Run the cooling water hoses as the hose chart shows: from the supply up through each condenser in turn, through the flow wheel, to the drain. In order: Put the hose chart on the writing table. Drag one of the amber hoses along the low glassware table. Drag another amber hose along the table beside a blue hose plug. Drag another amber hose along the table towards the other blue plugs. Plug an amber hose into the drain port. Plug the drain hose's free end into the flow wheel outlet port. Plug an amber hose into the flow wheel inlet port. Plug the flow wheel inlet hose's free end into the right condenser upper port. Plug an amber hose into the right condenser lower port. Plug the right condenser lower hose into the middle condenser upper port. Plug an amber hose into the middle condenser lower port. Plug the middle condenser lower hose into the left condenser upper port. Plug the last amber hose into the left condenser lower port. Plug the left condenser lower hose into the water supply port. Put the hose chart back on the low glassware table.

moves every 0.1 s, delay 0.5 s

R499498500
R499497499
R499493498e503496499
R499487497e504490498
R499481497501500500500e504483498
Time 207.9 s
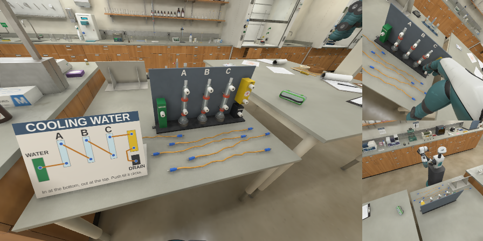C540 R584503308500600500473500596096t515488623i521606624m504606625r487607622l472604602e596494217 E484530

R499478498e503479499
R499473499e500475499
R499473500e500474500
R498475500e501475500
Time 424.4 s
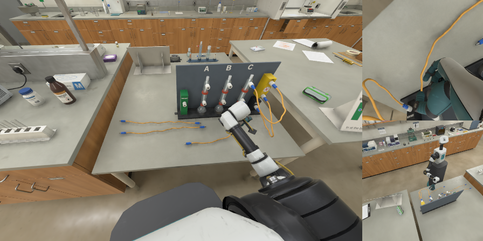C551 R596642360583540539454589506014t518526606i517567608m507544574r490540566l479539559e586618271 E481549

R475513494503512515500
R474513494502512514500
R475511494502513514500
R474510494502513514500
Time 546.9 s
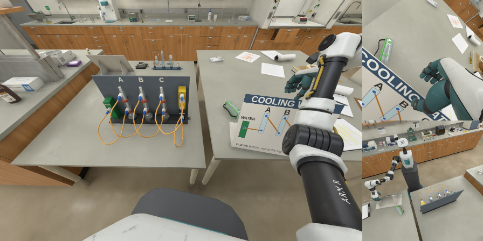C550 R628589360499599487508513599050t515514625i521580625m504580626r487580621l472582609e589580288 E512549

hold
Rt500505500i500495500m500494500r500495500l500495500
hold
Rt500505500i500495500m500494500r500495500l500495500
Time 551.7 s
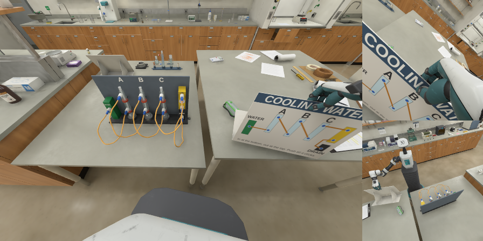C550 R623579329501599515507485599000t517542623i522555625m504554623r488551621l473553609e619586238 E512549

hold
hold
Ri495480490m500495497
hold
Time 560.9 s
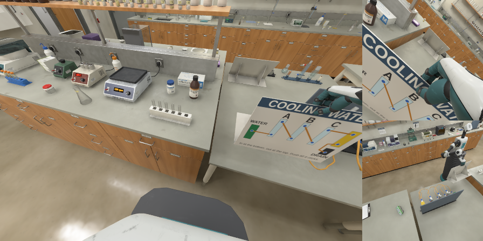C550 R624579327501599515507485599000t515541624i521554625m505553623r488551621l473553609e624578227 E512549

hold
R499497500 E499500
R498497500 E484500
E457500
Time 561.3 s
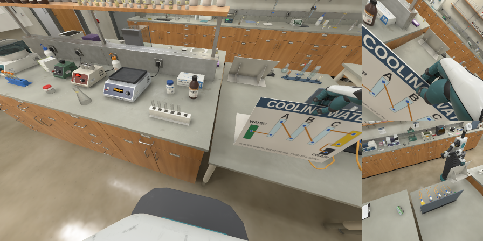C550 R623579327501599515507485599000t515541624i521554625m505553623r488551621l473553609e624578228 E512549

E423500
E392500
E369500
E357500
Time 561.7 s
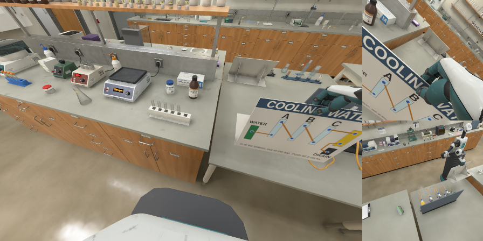C550 R622579329501599515506485599000t515541624i521554625m505553623r488551621l473553609e624578230 E511549

E360500
E375500
E403500
E438500
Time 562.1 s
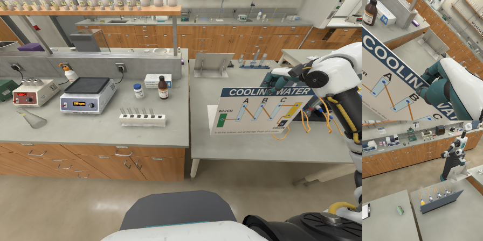C550 R573579368495599514466485593000t515541624i521554625m505553623r488551621l473553609e613578278 E488549

hold
hold
hold
hold
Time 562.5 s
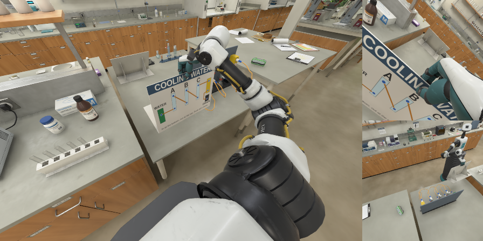C550 R487579385488599509422485561000t515541624i521554625m505553623r488551621l473553609e570578330 E456549

hold
hold
R493497500
R487497500
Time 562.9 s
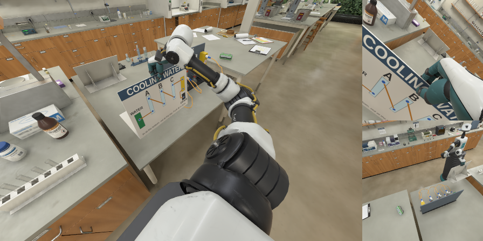C550 R470579382487599508416485552000t515541624i521554625m505553623r488551621l473553609e558578337 E449549

R479498501
R474499501
R469503502
R468510502500500499500
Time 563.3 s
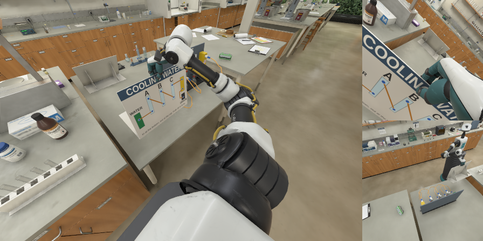C550 R470579383487599508416485552000t515541624i521554625m505553623r488551621l473553609e555581337 E449549

R474523501499500498500
R483534500499500497500
R492540500499500496500
R497542499499500497500
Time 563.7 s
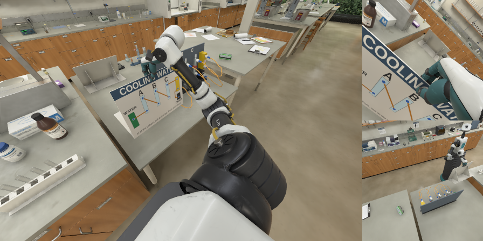C550 R460580384487599508416485552000t515541624i521554625m505553623r488551621l473553609e531594337 E449549

R499543499499500497500
R499542499499500497500
R498537499499500497500
R498533499499500497500
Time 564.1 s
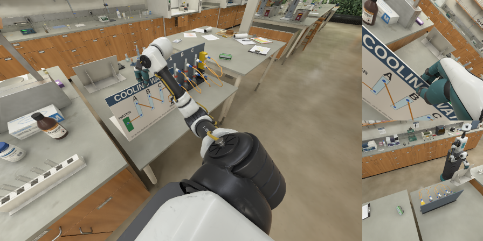C550 R452593385491599505415489552000t515541624i521554625m505553623r488551621l473553609e519603331 E449549

R499526499499500498500
R500521499499500499500
R500516498499500499500
R500511498
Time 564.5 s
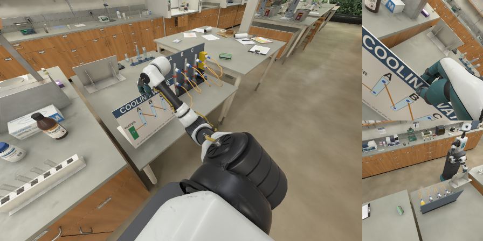C550 R452612385495600503415495553000t515541624i521554625m505553623r488551621l473553609e520610325 E449549

R499508499t502527487
R498507500
R495507504500500498500
R490506508499500497500
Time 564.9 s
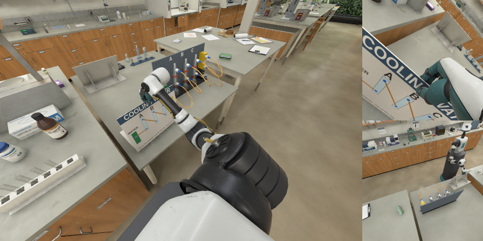C550 R452622385498600501415498553000t515541624i521554625m505553623r488551621l473553609e520614321 E449549

R488507511498500496500
R488508512498500496500
R488509512498500496500
R489510512498500496500
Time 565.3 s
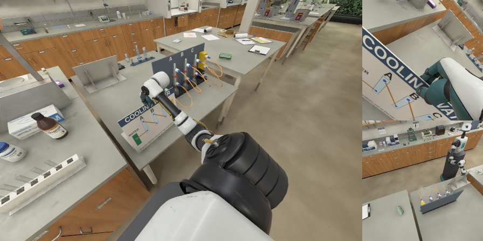C550 R450626386499600501415498553000t516541624i521554625m505553623r488551621l473553609e518614321 E449549

R490511511498500496500
R490511511498501496500
R490512510498501496500
R492511510498500496500
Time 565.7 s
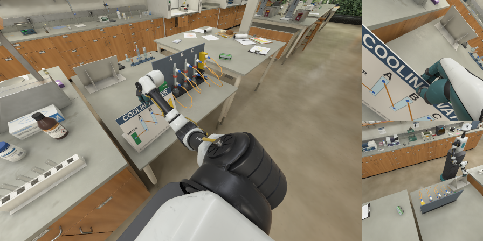C550 R445628392503600498415504552000t516541624i521554625m505553623r488551621l473553609e507611322 E449549

R494510507
R496508504499500498500
Rt501525487i498479489m500494497l502498499
R501503498
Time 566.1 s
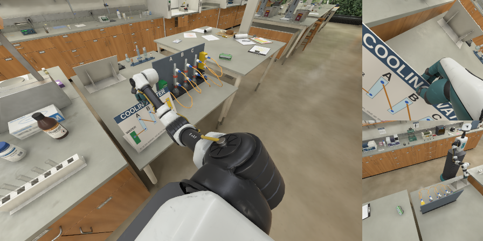C550 R440631397508600495415510552000t516542623i521554625m505553623r488551621l473553609e497604324 E449549

hold
hold
R502503498t500519492i498484493m500495498r501496498l501499500
Rt500507498i499494498m500498499r500499499l501500500
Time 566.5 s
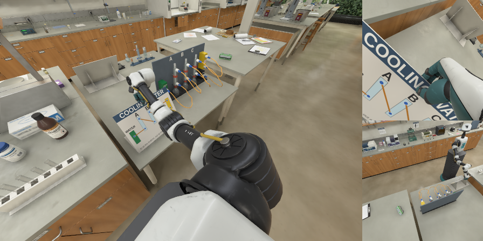C550 R437633400511599493415513552000t516542623i521554625m505553623r488551621l473554609e492599325 E449549

Rt500499500i501501500m500501500r500501500l500501500
Rt501497500i502503500m500503500r500503500l500502500
Rt500495500i501505500m500505500r500505500l500503500
Rt500481501i501516500m500518501r500521501l500517500
Rt500474500i501524499m500522501r500524500l500525500
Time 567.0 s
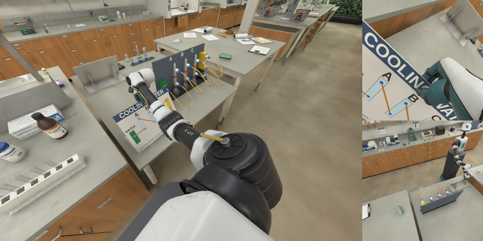C550 R437634400511599493415513552000t515541623i518555625m504554624r488551621l473554609e492599325 E449549

Rt500480501i500518500m500517501r500518500
R500498498m500509501r500510499l500513500
Rt499497500
Rm500502500r500503500
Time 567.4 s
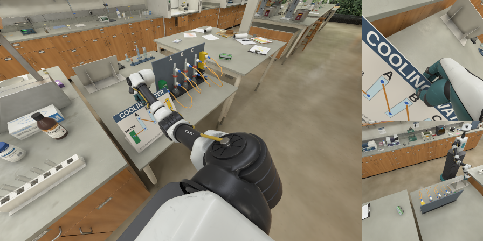C550 R437635399511599493416513552011t516535624i521562625m504560624r488559622l473559609e492600325 E449549

hold
hold
hold
R500497499
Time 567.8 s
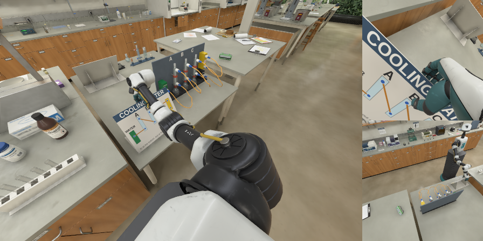C550 R437635399511599493416513552049t515515624i521580625m504578625r487579621l473582609e492600325 E449549

R498493500
R496487502
R493479505
R491474508
R491475508
R493480506
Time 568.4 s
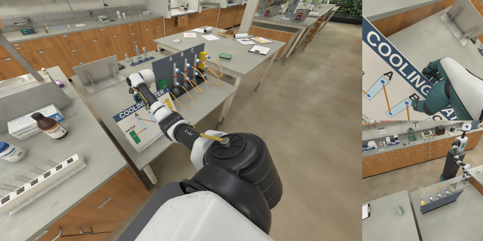C550 R437634400511599493416513552050t515514624i521580625m504579625r488580621l473582610e492599325 E449549

R496487502
hold
R501498498
hold
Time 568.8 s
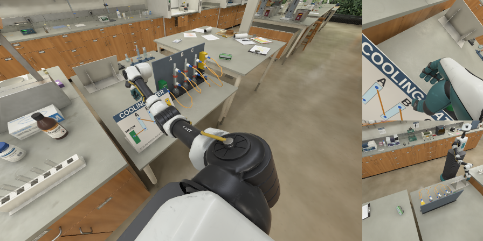C550 R433625403511599493416513552050t515514624i521580625m504579625r488580621l473582610e487591328 E449549

hold
hold
hold
hold
hold
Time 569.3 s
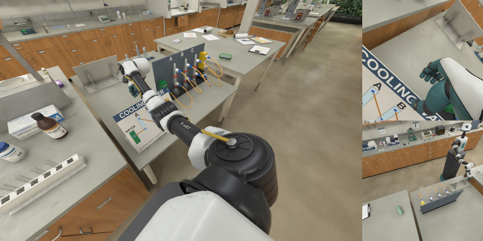C550 R433623404511599493416513552050t515514624i521580625m504579625r488580621l473582610e486588328 E449549

R502491498t500512500i500488500m500489500r500488500l500490500
R506483498500501500500
R516480498499501500500t500501500i500498500m500499500r500495500l500495500
R528483498498502501500t501509498i500497499m500499499r500497500l500495500
R540486497t500502500i500497500m500497500
R547487496t500503500i500495500m500496500r500497500
R549486494t500500501m500496500
R547484492501499500500t501510498i500495499
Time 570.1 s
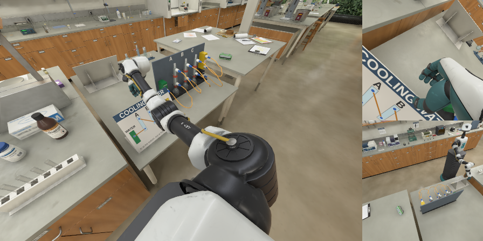C550 R434619404511599493416513553031t515524624i521570625m504570625r487570622l472573610e488589329 E449549

R541485492t500501500i500499500m500499500
R536488493501499499500t500508498i500495499m500498500
R528492494500499499500t499495502i500503501m500500501
R519494495t499496501
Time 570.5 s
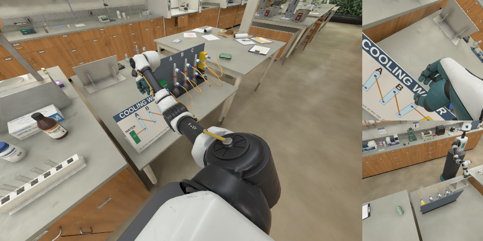C550 R451613403510599492417513554027t515526624i521568625m504569625r487568622l472570610e504596333 E449549

R510495496
Ri500501500
hold
hold
